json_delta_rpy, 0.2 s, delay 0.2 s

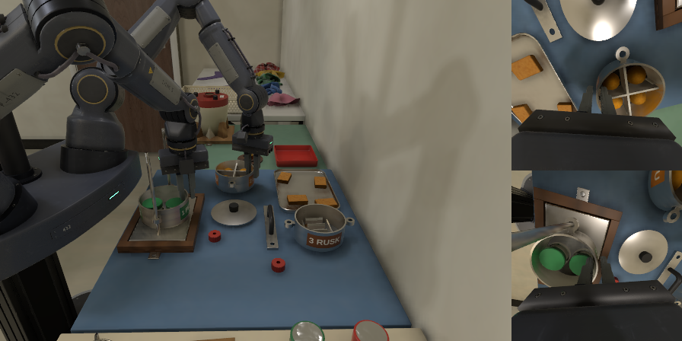R 322 153 76, 0 0 -100, 78 62 0, 14. L 428 357 55, 0 0 -100, -100 9 -1, 14. Base. Camera 704 -469 502, -27 85 -45, 95 31 1

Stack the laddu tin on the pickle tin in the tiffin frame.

{"left": {"grip": 0.00}}
